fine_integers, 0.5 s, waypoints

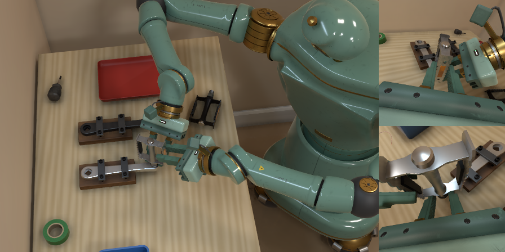R 616 -260 844, 67 18 -72, 27 -96 1, 27. L 615 -224 905, 19 -90 -38, -98 -20 0, 23. Camera 1229 377 2216, -44 -37 -81, -62 78 -2
61596,-25970,84393,-28065,-3897,-11372,2687,61519,-22421,90515,16692,-13613,11143,2300

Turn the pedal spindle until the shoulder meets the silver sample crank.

61764,-26480,84507,-25574,-9033,-10361,2671,60028,-23183,90448,18272,-12196,12201,2023
